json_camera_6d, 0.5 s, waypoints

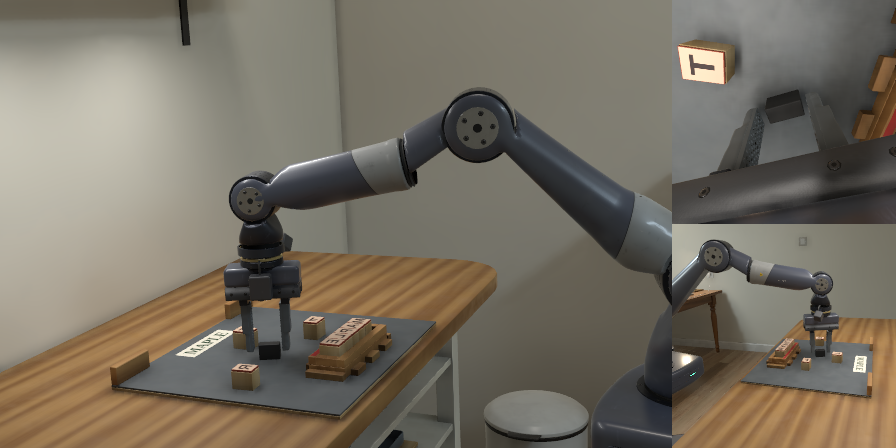R -103 179 1399, 6 98 19, 100 -5 -4, 43. Camera 485, -5 -98 -20
{"arm": {"position": [-0.103, 0.179, 1.399], "rotation": [0.033, -0.189, 0.981, 0.998, -0.053, -0.044], "gripper": 0.043}}

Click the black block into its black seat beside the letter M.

{"arm": {"position": [-0.103, 0.179, 1.399], "rotation": [0.032, -0.190, 0.981, 0.998, -0.054, -0.043], "gripper": 0.020}}
